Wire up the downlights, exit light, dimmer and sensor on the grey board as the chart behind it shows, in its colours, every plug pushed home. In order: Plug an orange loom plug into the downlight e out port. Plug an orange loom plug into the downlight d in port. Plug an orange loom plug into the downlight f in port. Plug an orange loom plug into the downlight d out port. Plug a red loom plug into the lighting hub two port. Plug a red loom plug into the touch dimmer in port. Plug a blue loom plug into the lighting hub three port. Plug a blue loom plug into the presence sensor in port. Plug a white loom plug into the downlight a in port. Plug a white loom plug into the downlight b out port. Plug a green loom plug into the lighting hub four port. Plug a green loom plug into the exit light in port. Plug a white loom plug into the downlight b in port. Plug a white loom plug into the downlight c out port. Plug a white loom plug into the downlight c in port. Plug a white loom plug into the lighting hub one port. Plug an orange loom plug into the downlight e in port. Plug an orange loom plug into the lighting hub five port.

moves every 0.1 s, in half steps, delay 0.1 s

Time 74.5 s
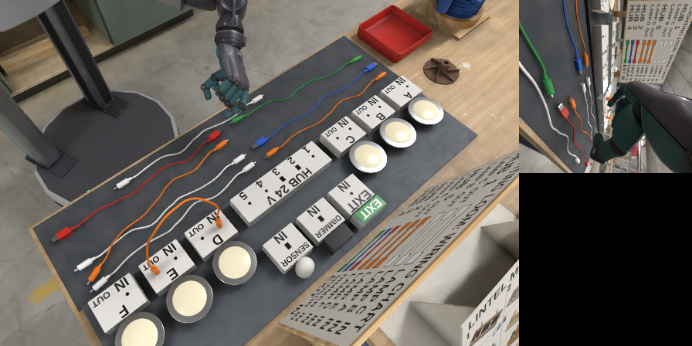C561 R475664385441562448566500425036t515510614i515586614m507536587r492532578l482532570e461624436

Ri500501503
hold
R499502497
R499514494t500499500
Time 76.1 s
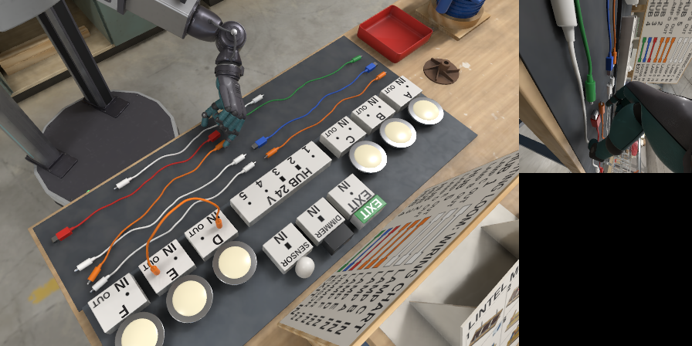C561 R473685382441561448566500425043t515505621i515590622m507536587r492532578l482532570e460642434

R485490516
R493478507
R501474498
R503482495
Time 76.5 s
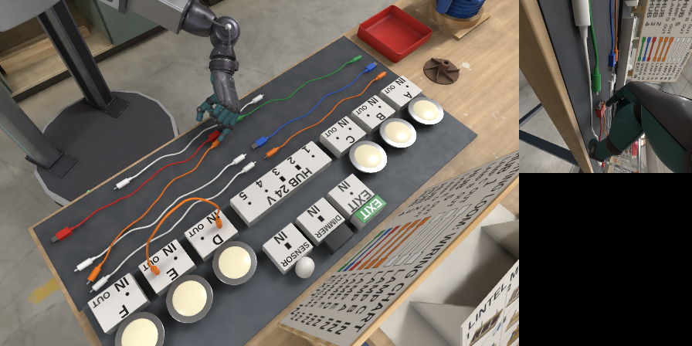C561 R470684386441561447566499425043t515505621i515590622m507536587r492532578l482532570e457641437

hold
hold
hold
R501498498
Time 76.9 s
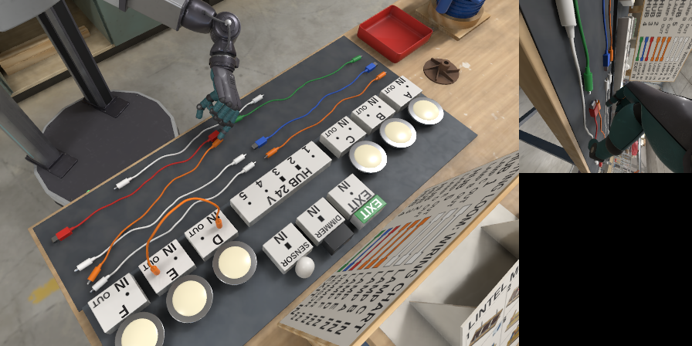C561 R470682386441561448566500425043t515505621i515590622m507536587r492532578l482532570e457639437

R509484494t500503495i500496494
R519470486502502501500t500507489i500493489
R525458480502504501500t501510487i501491485
R526452478500504500500t501511490i501491489
